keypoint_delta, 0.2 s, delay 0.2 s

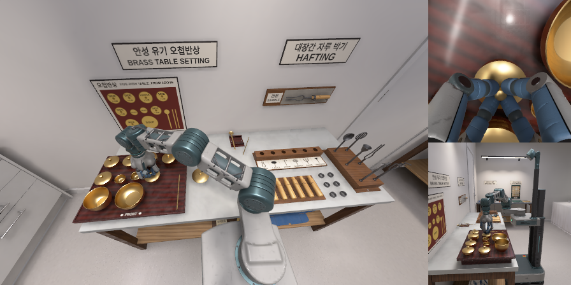R -337 658 408, 0 100 0, -96 0 28, 10, tips 0 -14 157, 16 0 157, 0 15 157, -13 0 157. Base. Camera 781, 0 72 69, 100 0 0

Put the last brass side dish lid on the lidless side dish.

R500503500495500501503500499t500498500i501500499m500501500r499500500
